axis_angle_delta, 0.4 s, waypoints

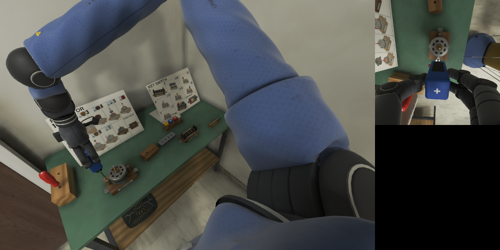R 630 41 263, -1 8 -100, -99 -11 0, 35, tips 0 -29 176, 15 28 178, -15 29 177. Base. Camera 121 -55 757, 57 -45 -69, -62 -79 0

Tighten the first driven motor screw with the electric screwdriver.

position: 0.0 0.0 -0.4; rotation: -0.10 -0.03 -0.99 0.3; gripper: 2.1; thumb: 0.0 3.0 -1.2; index: 0.0 -2.5 -0.8; middle: 0.0 -2.4 -0.8
